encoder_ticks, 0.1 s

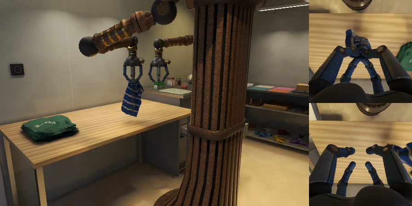R joints 54 82 -104 128 75 -84 31, 520 -185 1110, 0 0 -100, 70 71 0, 54, tips 0 -37 179, 37 0 179, 0 37 179, -37 0 179. L joints 36 69 -91 119 70 -99 36, 551 56 1123, 1 -1 -100, -70 71 -1, 8, tips 0 16 174, 15 1 173, 0 -12 172, -15 0 173. Torso joints 544. Base. Camera -670 1100 1319, 68 -70 -22, -72 -69 0
2658,2985,860,3503,2896,1097,2398,54,0,-37,179,37,0,179,0,37,179,-37,0,179,2463,2829,1008,3401,2843,926,2455,8,0,16,174,15,1,173,0,-12,172,-15,0,173,544,0,0,2048

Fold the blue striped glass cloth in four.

2657,2984,860,3500,2896,1098,2397,54,0,-37,179,37,0,180,0,37,179,-37,0,179,2463,2829,1008,3398,2843,927,2453,0,0,-5,160,-16,0,150,0,17,150,16,0,151,544,-1,-1,2048
